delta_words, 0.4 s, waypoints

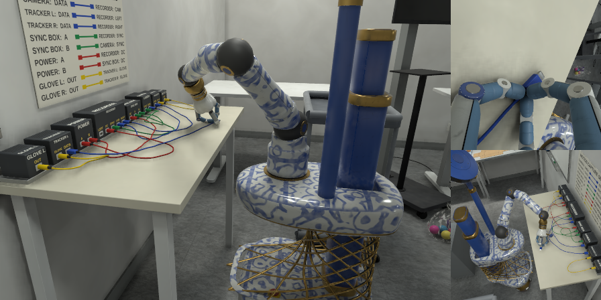R -42 349 1283, 34 81 48, 94 -30 -17, 5, tips 0 -10 133, 9 5 132, -9 6 133. Base. Camera 1156, 0 35 94, 100 -1 0

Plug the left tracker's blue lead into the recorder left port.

R right 1 up 32 tipaway 0 close 5t500505497i492496496m508495495 B500500500
